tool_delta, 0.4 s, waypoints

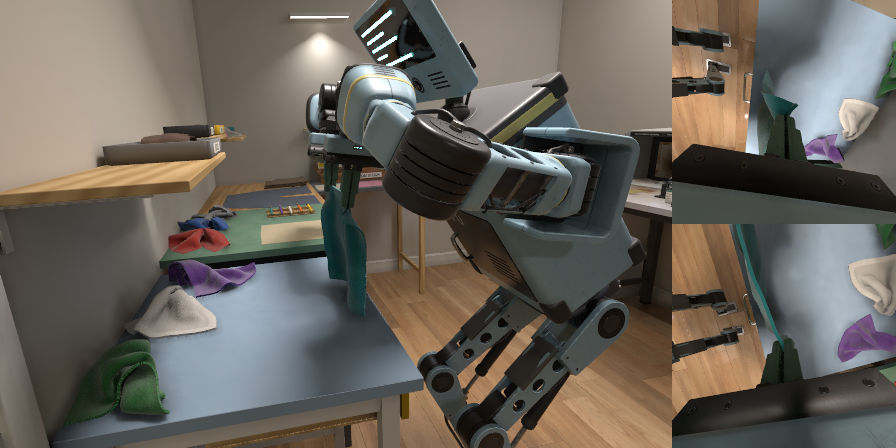R -22 148 926, -10 97 -24, -97 -15 -19, 3. L 15 148 748, -17 98 7, -97 -16 -19, 2. Base. Camera 1162, -1 25 97, 100 5 0

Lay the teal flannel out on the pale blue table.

R471590623495500499502 L515591626496500500498
